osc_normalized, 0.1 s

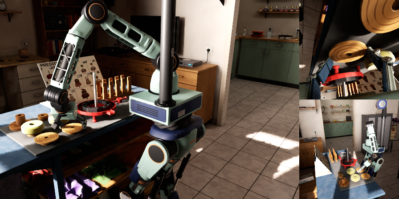R 335 311 844, 44 -47 -77, 74 67 1, 98. Base. Camera -650 911 1363, 61 -72 -33, -76 -65 1

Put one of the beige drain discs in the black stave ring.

[0.000, 0.000, 0.081, 0.000, 0.000, 0.000, -0.22, 0.000, 0.000, 0.000]
